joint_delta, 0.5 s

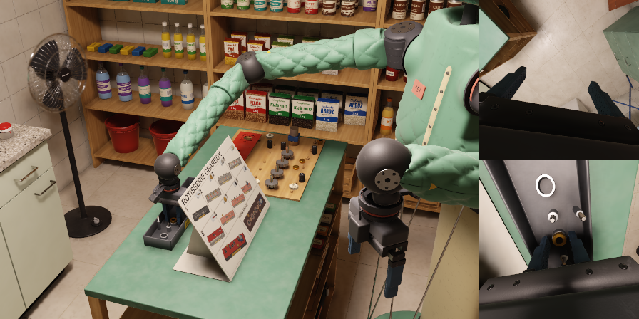R joints 74 41 -99 77 -98 68 -14, 881 -311 31, 0 -1 -100, 80 -60 0, 34. L joints 116 76 -105 102 98 -98 26, 694 581 486, 0 0 -100, 0 100 0, 110. Torso joints 888. Base. Camera 1138 1199 1135, -27 -82 -50, -94 33 -3

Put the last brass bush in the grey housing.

R539574494595505526492500 L501500500501500499501500 B500500500
